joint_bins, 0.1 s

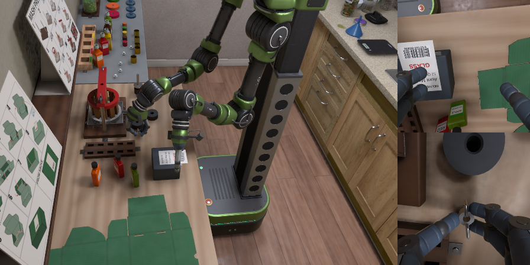R joints -41 23 73 -20 -61 -148, 548 142 32, -1 1 -100, -97 -23 1, 9, tips 0 -13 145, 12 15 147, -12 12 146. L joints 25 2 127 -32 -101 -139, 406 435 176, 0 0 -100, 18 98 0, 90, tips 0 54 146, 12 -53 147, -12 -52 146. Torso joints 687. Base. Camera 555 1306 1170, -17 -70 -69, -98 16 9

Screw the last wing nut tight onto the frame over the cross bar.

133 127 140 129 118 126 0 128 128 128 128 128 128 128 128 128 128 128 128 128 128 128 183 128 128 128 128 128 128 128 128 128 128 128 128 128
